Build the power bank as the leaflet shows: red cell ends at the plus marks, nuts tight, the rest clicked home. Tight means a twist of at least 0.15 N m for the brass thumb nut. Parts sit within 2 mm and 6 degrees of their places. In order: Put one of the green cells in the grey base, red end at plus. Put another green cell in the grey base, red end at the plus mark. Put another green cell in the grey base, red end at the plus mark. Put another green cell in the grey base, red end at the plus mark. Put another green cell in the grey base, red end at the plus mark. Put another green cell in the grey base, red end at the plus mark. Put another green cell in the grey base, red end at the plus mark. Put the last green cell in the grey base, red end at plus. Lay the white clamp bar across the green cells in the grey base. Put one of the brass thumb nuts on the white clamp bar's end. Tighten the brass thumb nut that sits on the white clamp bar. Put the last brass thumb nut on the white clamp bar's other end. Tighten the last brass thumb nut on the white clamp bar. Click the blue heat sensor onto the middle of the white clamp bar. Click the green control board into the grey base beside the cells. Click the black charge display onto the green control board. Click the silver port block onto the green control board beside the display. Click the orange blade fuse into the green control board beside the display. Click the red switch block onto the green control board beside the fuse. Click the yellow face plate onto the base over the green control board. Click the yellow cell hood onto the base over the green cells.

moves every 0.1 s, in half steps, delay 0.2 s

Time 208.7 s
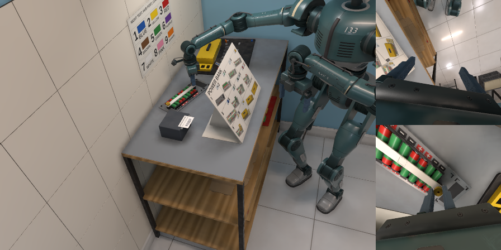C543 R480747605500600500481500598021e547681635 L583705494500600500556500417110e637669446

R500506500
hold
hold
R500502500500548500500
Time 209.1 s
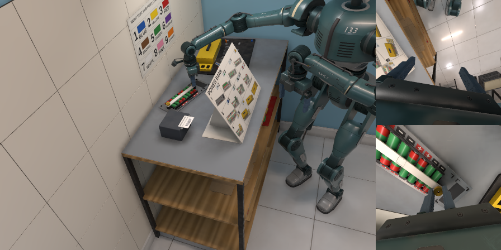C543 R480748604500600500481500598021e547681635 L583705494500600500556500417110e637669446

R500502500500596500500e498498499
R500502500500616500500
R500502500500620500500
R500502500501620498500
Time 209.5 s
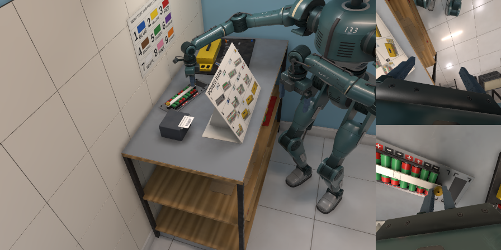C543 R480748604500600500536500593021e547681635 L583705494500600500556500417110e637669446

R500502500501618498500e499498497
R500502500500616500500
R500502500503620499500
R500502500501618498500
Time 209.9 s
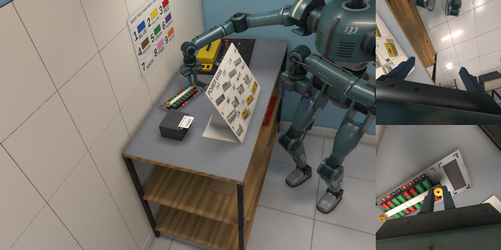C543 R480748604500600499595500532021e547681635 L583705494500600500556500417110e637669446

R500502500500618500500
R500502500500620500500e501498503
R500502500501618498500
R500502500501618498500
